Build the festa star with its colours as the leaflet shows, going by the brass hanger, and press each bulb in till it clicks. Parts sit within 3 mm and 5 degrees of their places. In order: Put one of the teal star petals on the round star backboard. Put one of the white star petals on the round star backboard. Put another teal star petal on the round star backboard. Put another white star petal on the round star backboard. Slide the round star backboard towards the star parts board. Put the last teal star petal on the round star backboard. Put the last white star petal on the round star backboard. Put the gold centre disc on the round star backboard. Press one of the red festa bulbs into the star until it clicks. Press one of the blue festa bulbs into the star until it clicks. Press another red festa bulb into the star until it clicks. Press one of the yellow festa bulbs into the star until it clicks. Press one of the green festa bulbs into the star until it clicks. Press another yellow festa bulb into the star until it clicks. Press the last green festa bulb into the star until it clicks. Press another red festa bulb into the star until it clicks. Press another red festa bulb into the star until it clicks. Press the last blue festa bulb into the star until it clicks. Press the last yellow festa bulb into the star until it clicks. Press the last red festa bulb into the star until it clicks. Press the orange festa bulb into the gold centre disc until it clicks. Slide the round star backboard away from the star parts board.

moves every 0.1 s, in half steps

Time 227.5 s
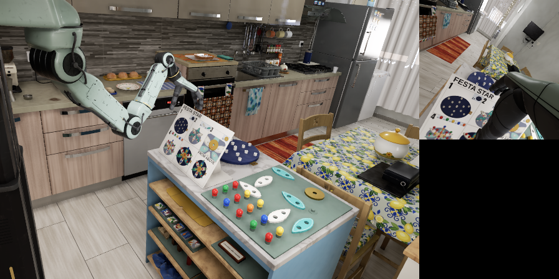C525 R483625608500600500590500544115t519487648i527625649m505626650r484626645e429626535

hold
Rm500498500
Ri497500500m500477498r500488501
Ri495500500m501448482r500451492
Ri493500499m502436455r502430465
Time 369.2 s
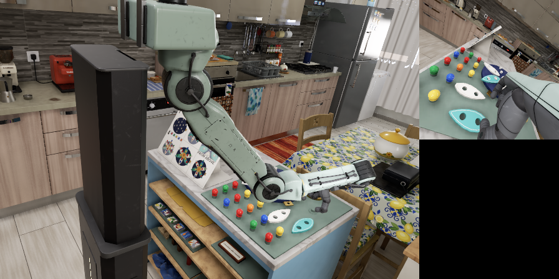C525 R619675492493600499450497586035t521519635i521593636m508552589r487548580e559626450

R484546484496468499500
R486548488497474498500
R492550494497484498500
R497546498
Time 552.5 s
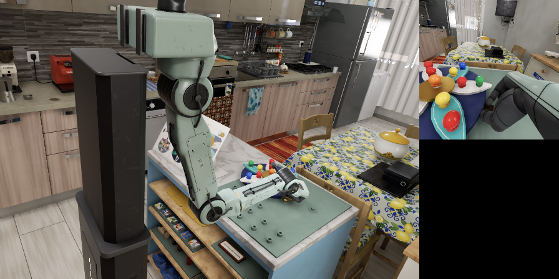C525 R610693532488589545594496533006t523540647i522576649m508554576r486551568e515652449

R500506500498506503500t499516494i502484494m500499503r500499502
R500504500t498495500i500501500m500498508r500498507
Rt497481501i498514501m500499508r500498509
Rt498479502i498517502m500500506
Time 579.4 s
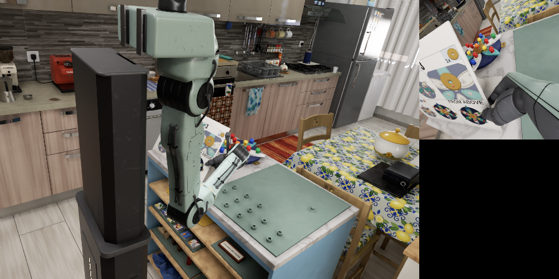C525 R520678560424550541564550558000t520546649i522568650m508552590r486549580e498655446

Rt500500499i501495500
Rt500499499i501495500
Rt500506498i500496499
Rt501513497i501492497m500500497r500500497
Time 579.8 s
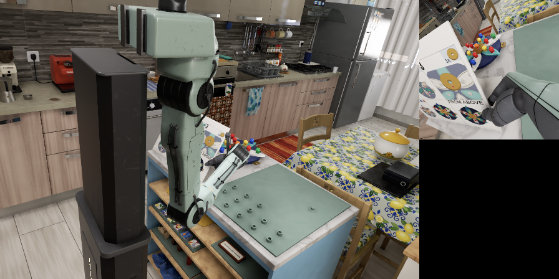C525 R520678560424550541564550558000t520546649i522565651m508552589r486549580e498655446

Rt501519494i502487494m500499496r500500496
Rt502518494
Ri503485494m500500496r500500497
R502500497t502515495m500500496r500500497
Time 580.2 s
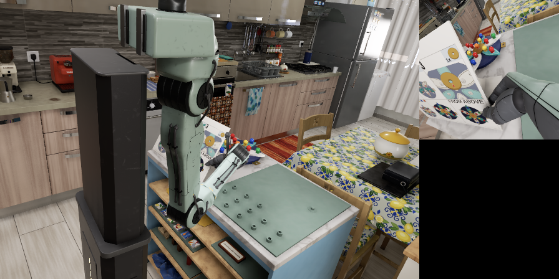C525 R520677560424550541564550558000t520549648i522566650m508552584r486549575e498655446

R503500492500502500500m500500496r500500497
R506500487t501515495m500500496r500501497
R507500483500502500500m500500496r500501497
R506500480500504500500
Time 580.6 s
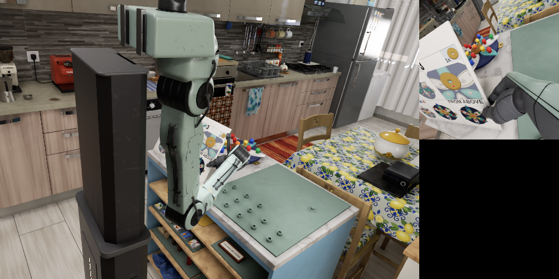C525 R521678557425550543565550557000t520549649i523566650m508552579r486550571e497655444

R507500478500504500500m500501497r500501497
R509500479500504500500
R509500479500504500500
R507500483502504501500m500501499r500501498
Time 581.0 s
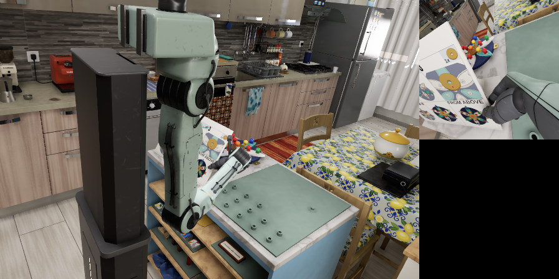C525 R523678553426550545567550554000t520549649i523566650m508553577r486550569e495655440

R504500486
R504500491500502500500
R503500492
hold
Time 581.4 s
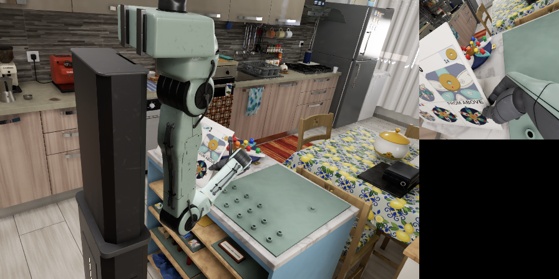C525 R524678551427550546568550554000t520549649i523566650m508554576r486551567e494656439

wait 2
Rt501507497i501492497
Rt499500500i500499500
Rt500499500i500501500
hold
Rt500499500i500501500
hold
Rt500495500i499505500m500500501r500500501
Rt500491500i499508499m500501504r500498506
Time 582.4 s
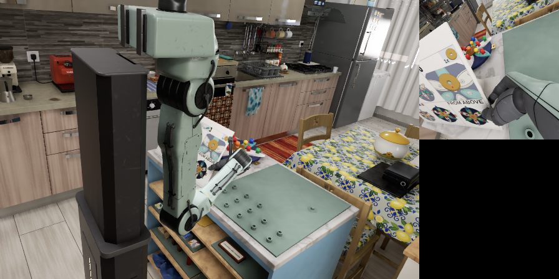C525 R524678551427550546568550554000t520545649i522570651m508554577r486551568e494656438

Rt500488500i498510500m500499505
Rt500488500i498511500m500499509r500499506
Rt500488500i498511500m500500505r500499507
Rt500489500i499511500m500501504
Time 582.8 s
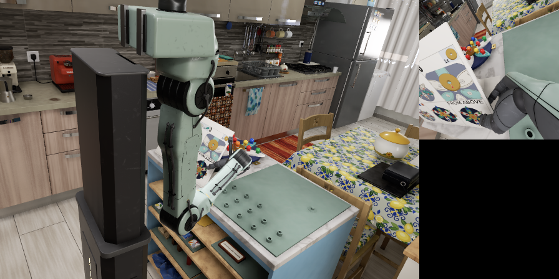C525 R524678551427550546568550554020t520530649i520584650m508553585r487549577e494656438

Rt500489500i499511500m500500503r500499504
Rt500489500i500511500m500500503
Rt500492500i500507500r500500501
Ri500503500m500499502
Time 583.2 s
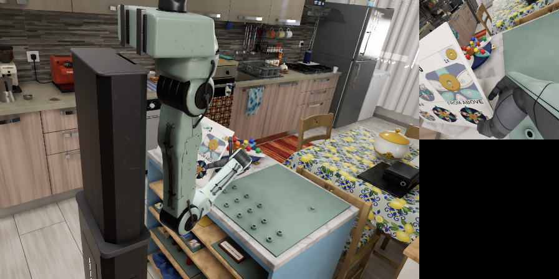C525 R524678551427550546568550554038t520518649i520596650m508553588r487548580e494656438

hold
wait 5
R504500498
R509498494
R515494488
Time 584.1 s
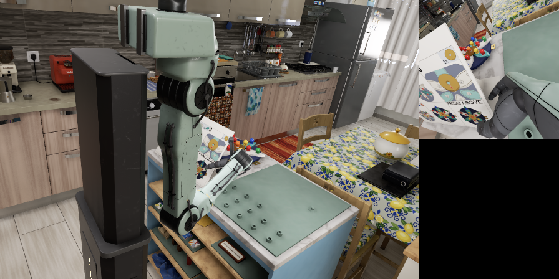C525 R525677550427550546568550554038t520517649i520596650m508552590r486548580e494656439

R521492483
R528488476
R539482471
R546478468
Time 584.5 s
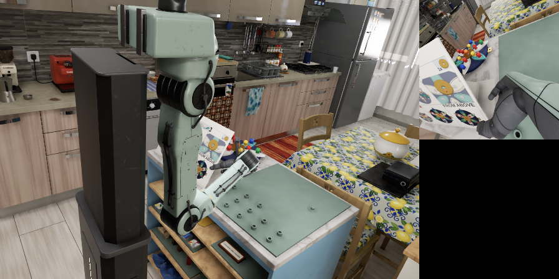C525 R531675545427550547568550554038t520517649i520596650m508552590r486548580e495655439

R551474467
R550472468
R546474471
R540478476
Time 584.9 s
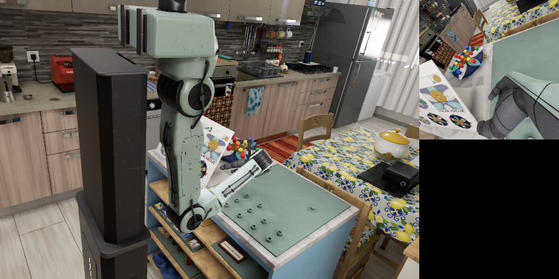C525 R542669538427550547568550554038t520517649i520596650m508552590r486548580e499655441

R531482482
R519488489
R508494496
hold
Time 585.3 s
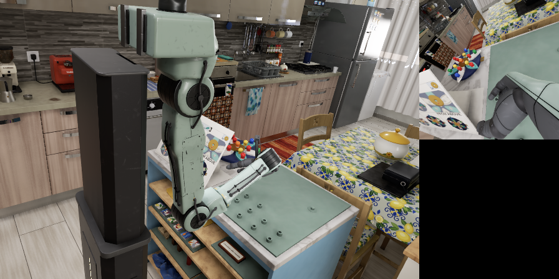C525 R547666535427550546568550554038t520517649i520596650m508552590r486548580e502655443

hold
hold
hold
hold
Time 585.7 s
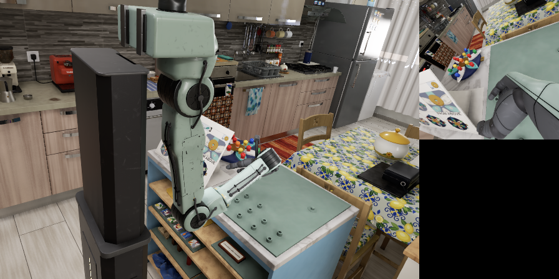C525 R547666535427550546568550554038t520517649i520596650m508552590r486548580e502655443

hold
hold
hold
hold
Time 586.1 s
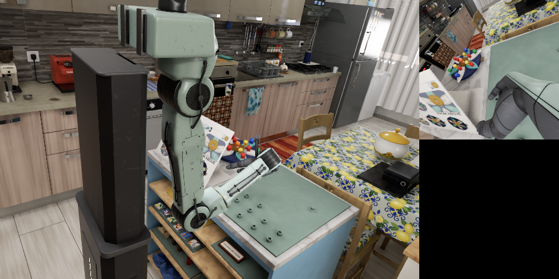C525 R547666535427550546568550554038t520517649i520596650m508552590r486548580e502655443

done
